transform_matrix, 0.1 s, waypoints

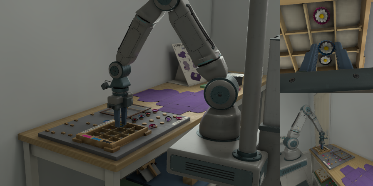R 463 30 870, -1 0 -100, -10 -99 0, 31. Base. Camera -314 1274 1374, 47 -85 -25, -87 -48 0
matrix: 0.994 -0.104 -0.009 0.463 -0.104 -0.995 0.003 0.030 -0.009 -0.002 -1.000 0.870; gripper: 0.031
base: 0.000 0.000 0.000

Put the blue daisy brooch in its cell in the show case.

matrix: 0.994 -0.105 -0.007 0.464 -0.105 -0.994 0.006 0.036 -0.008 -0.005 -1.000 0.865; gripper: 0.030
